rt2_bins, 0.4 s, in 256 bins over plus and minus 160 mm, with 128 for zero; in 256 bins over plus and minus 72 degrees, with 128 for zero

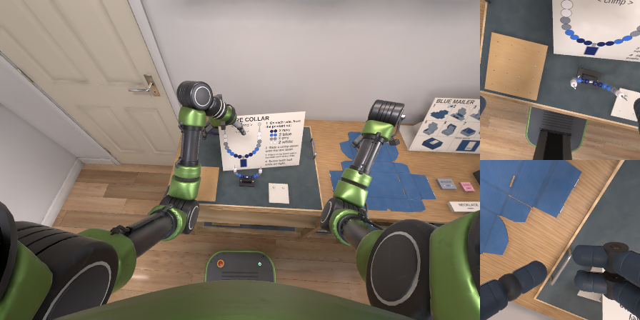R 556 -499 1103, 0 0 -100, -52 85 0, 20, tips 0 -19 129, 12 18 130, -12 18 130. L 555 62 1178, 17 5 -98, 10 -99 -3, 126, tips 0 75 145, 12 -74 147, -12 -74 147. Base. Camera 97 -7 1769, 50 1 -87, 1 -100 0

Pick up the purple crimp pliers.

0 129 129 128 128 128 128 215 128 128 128 128 128 128 128 128 128 129 129 127 128 128 128 0 128 128 128 128 128 128 128 128 128 154 161 146
